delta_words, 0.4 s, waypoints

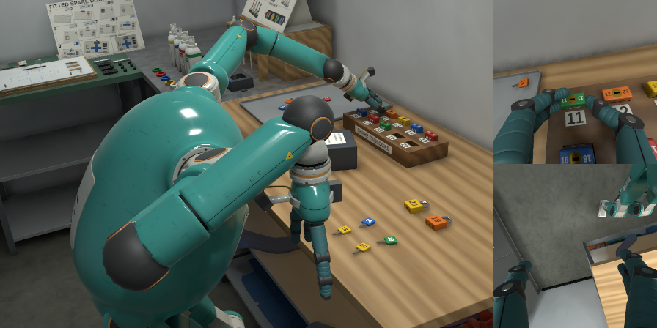R 60 565 781, 0 100 0, -15 0 99, 126, tips 0 -75 146, 12 74 147, -12 74 147. L 373 749 1858, 68 66 32, 26 19 -95, 27, tips 0 23 145, 12 -17 145, -12 -26 147. Base. Camera 818, -3 45 89, 100 8 0

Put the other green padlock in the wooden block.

R right 0 L right 0 open 1t500501500i500500500m500499500
